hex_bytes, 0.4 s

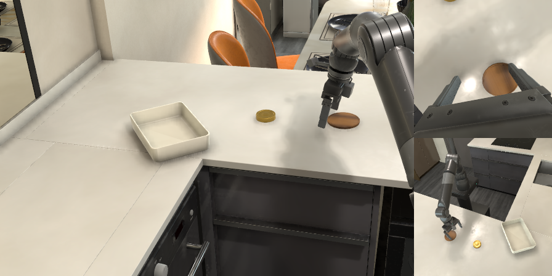R 296 814 1535, -18 98 9, 46 0 89, 110. Camera 850, -3 49 87, 100 7 0

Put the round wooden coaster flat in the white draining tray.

7678988177FE81E802000
